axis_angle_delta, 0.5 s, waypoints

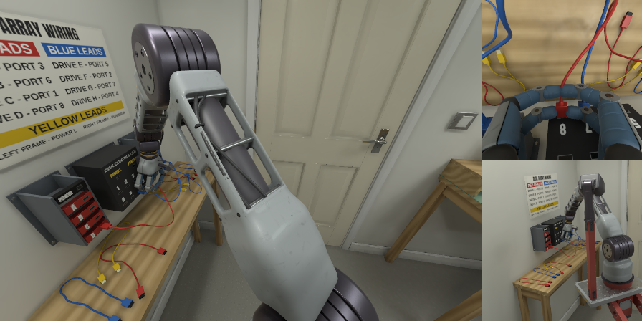R 925 55 960, 9 16 -98, -64 76 7, 0, tips 18 -6 128, 18 4 128, -18 13 130, -18 -15 130. Base. Camera 276 131 1414, 65 -56 -51, -65 -76 0

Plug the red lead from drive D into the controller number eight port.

position: 0.6 0.5 -0.2; rotation: 0.88 0.48 -0.02 0.3; thumb: 0.0 1.4 -1.1; index: 0.0 -2.3 -1.8; middle: 0.0 -2.6 -1.8; ring: 0.0 2.7 -1.9
base: 0.0 0.0 0.0
